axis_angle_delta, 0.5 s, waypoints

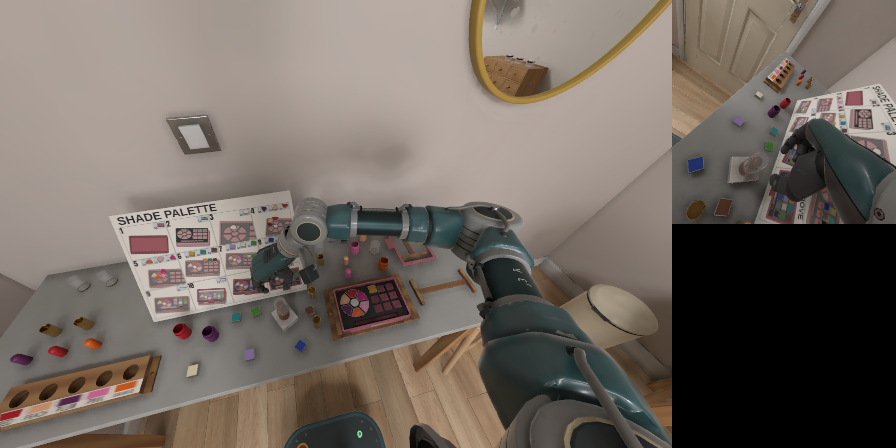R 424 66 127, 0 0 -100, 1 100 0, 20, tips 15 22 124, 15 71 126, 7 44 74, -10 40 66, -22 39 59. Base. Camera 132 -21 629, 68 -15 -72, -22 -98 0

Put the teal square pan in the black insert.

position: 0.5 12.7 -5.0; rotation: 0.40 -0.36 0.84 1.0; thumb: 0.0 0.0 0.0; index: 0.0 0.0 0.0; middle: 0.0 0.0 0.0; ring: 0.0 0.0 -0.1; little: 0.0 0.0 0.0
base: 0.0 0.0 0.0
